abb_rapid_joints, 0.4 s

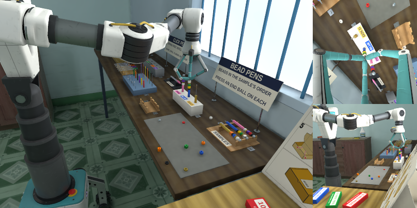R joints 78 7 -73 66 71 -98 -72, 692 23 112, 0 0 -100, -62 78 0, 5, tips 0 -8 165, 8 4 167, -8 4 166. Torso joints 346. Base. Camera 332 -883 506, 19 87 -46, 98 -22 0
MoveAbsJ [78.4,6.5,-73.0,66.0,70.5,-97.8,-72.4], vmax, fine, tool0;
g_MoveTo 5.1;
Set_thumb [0.0,-8.4,164.7];
Set_index [8.3,4.4,166.6];
Set_middle [-8.0,4.5,166.5];
Set_torso [345.6];
Set_base [0.0,0.0,0.0];

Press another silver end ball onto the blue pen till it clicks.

MoveAbsJ [78.4,6.2,-73.1,65.1,70.4,-97.5,-72.9], vmax, fine, tool0;
g_MoveTo 0.0;
Set_thumb [0.0,-5.4,163.8];
Set_index [4.3,2.4,164.7];
Set_middle [-3.9,2.5,164.6];
Set_base [0.1,0.0,0.0];
